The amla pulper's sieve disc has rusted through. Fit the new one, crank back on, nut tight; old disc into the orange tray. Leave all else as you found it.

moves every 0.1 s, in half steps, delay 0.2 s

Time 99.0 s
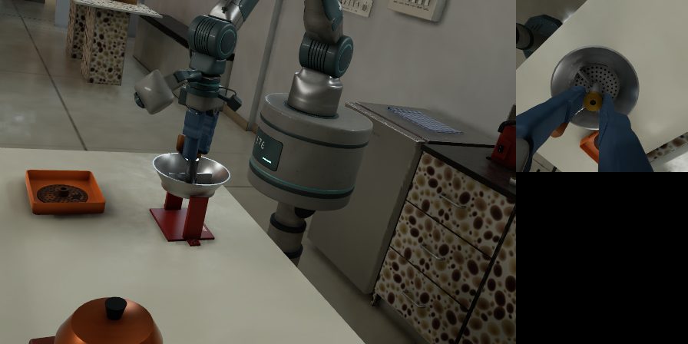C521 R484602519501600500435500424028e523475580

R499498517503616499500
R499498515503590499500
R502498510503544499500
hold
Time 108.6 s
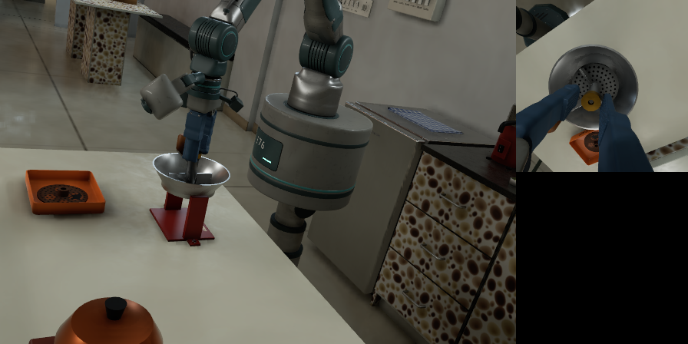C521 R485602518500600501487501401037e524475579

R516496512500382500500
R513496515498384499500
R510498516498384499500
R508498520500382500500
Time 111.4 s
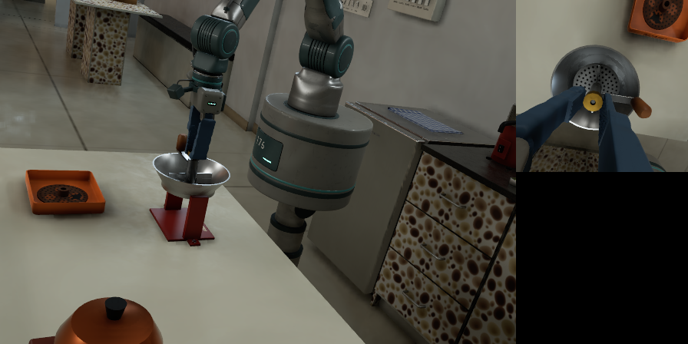C521 R485602526500600500480500598028e524472583

R513498502498608499500
R512498499498606499500
R511498496498606499500
R509498495498608499500
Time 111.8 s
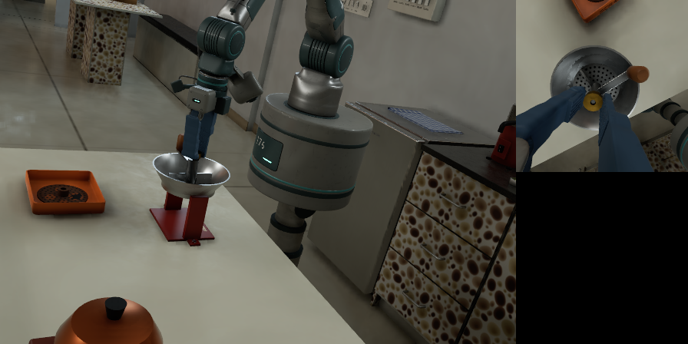C521 R488602525499600501555500584028e526471583

R507498494498608499500
R505498494498606499500
R503498493498606499500
R502498492497608501500
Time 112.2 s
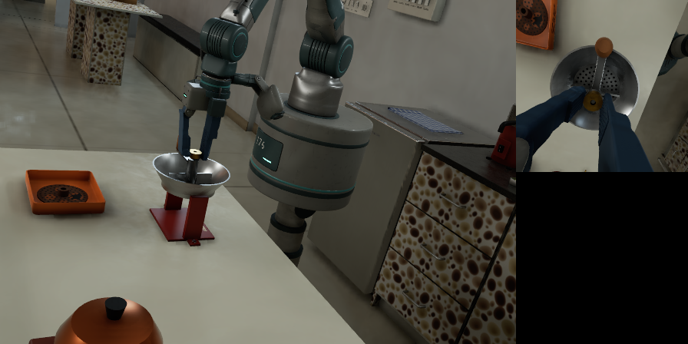C521 R490602523500600501598500521028e526472581

R497498492497608501500
R496498494497606501500
R494498495497606501500
R491498496500608500500
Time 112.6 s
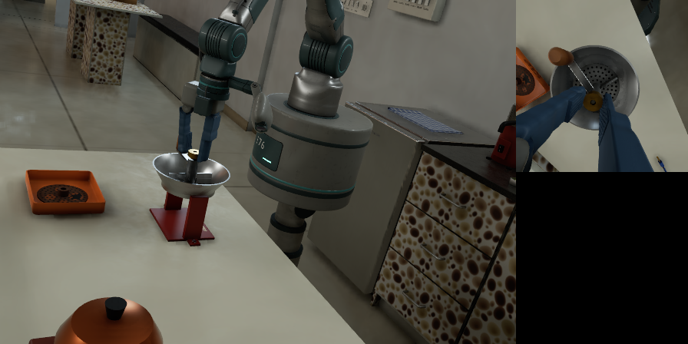C521 R489602520500600501584500446028e526473580

R490498498500606500500
R489498499499604502500
R490498502499596502500
R491498505500584500500
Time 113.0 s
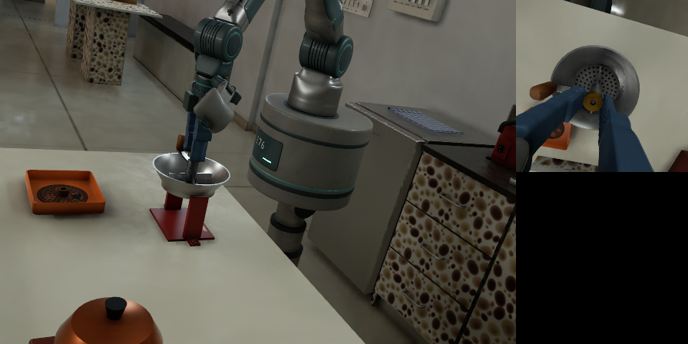C521 R487602519501600501522500402028e525475579

R493498506500574500500
R493498506499564502500
R495498506502554501500
R497498507500548500500
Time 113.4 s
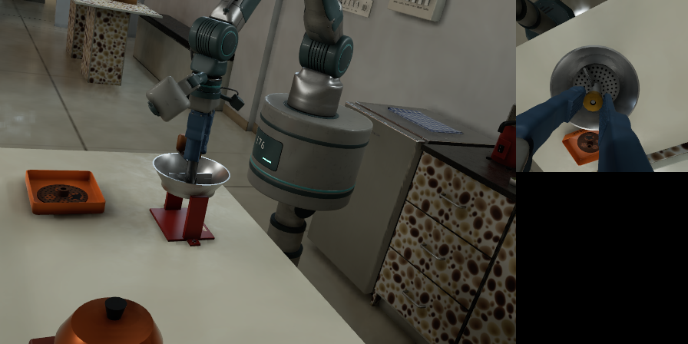C521 R485602519501600500466500406028e524475580

R497498507500542500500
R498498508502534501500
R499498506502528501500
R499498506500524500500
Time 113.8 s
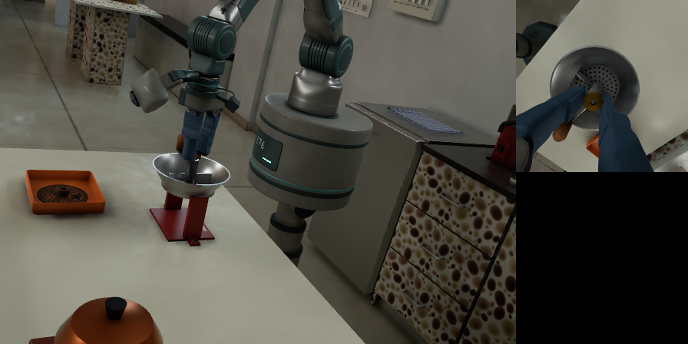C521 R484602519500600500438500422028e523475580

R501498507500518500500
hold
hold
R502498505
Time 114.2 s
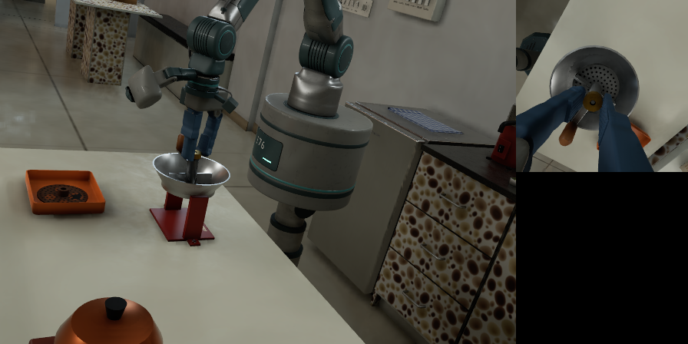C521 R484602519500600499431500428029e523475580

R500498504503500499517
hold
hold
R502498505500500500500
hold
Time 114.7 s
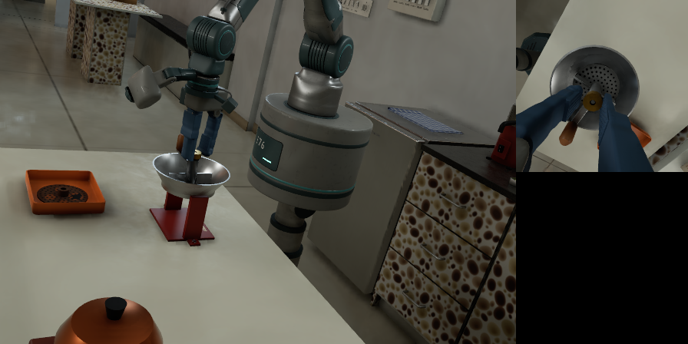C521 R484602519500600500431500427046e523475580

hold
R501490503
R500478500
R499452502
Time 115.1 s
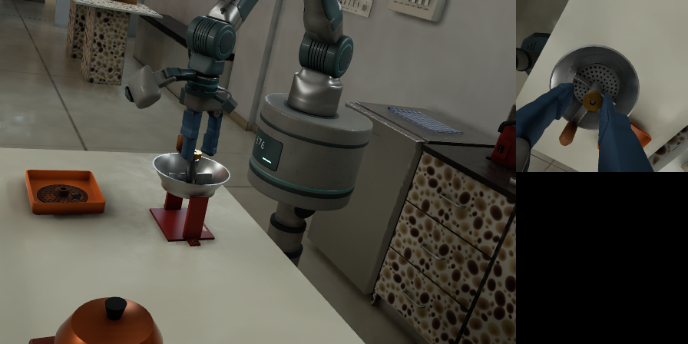C521 R483602519500600500431500428046e523475580

R502432505496500503515
R508434515487500509500
R518446528478500514500
R524458538471500519500
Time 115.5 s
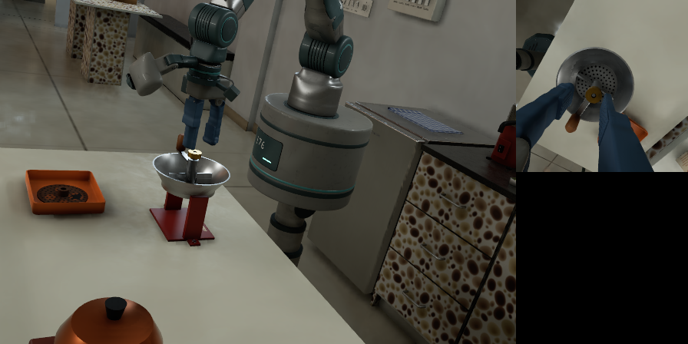C521 R484592520499600498431498428046e527468586

R526464543466500521500
R529466547463500522500
R529464547463500522500
R528466544465500523500
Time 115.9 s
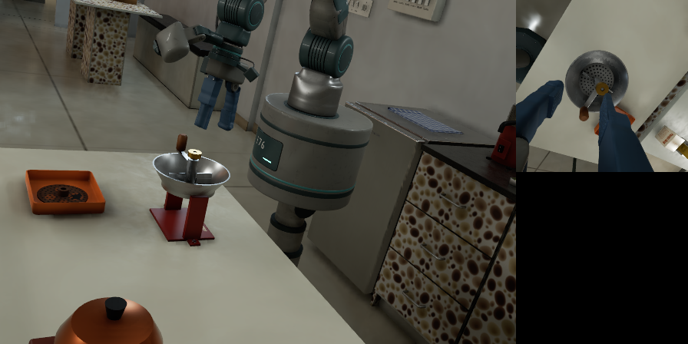C521 R489584527484596476433471431061e538455603

R525468541467500522500
R520476532474500517500
R514482522484500510500
hold
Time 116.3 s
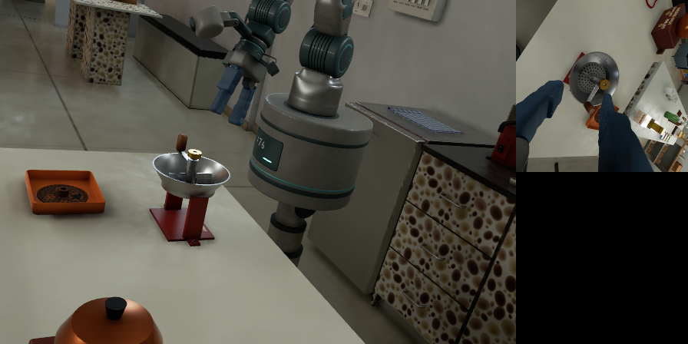C521 R494578536469582453441444442061e547449616

R503496504
R502498501500500500500
hold
hold
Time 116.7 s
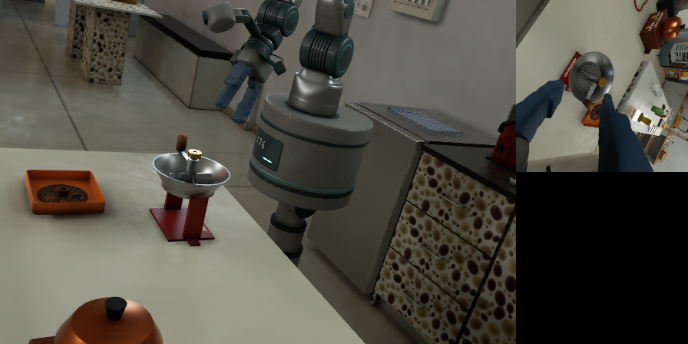C521 R495576538467579449442440445061e548448618

hold
hold
hold
hold
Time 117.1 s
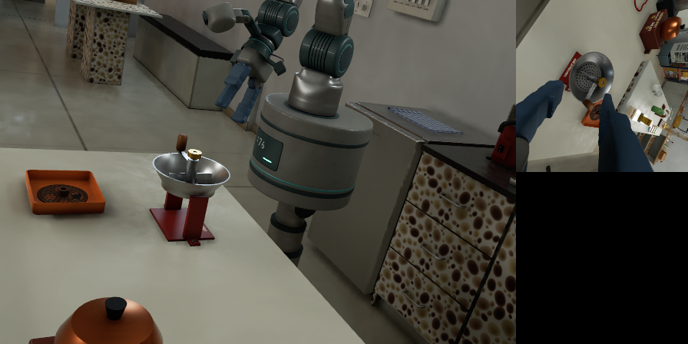C521 R495576538467579449442440445061e548448618

hold
hold
hold
hold
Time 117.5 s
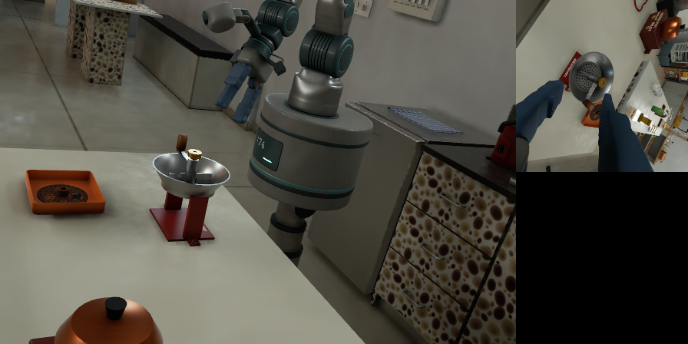C521 R495576538467579449442440445061e548448618

done
